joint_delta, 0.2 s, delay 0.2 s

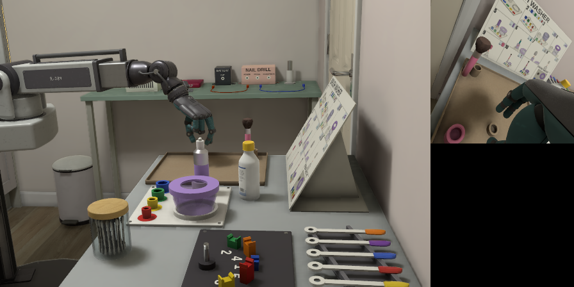R joints 28 93 76 -9 -56 14, 635 -325 80, 0 -1 -100, 77 -64 1, 40, tips 15 20 122, 24 75 123, 6 75 123, -8 32 78, -18 32 70. Torso joints 595. Base. Camera 495 -1719 466, 13 95 -28, 99 -14 -4

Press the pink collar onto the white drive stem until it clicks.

R476476483566527404499t500500500i500501500m500499500r500499499l500500500 B500500500
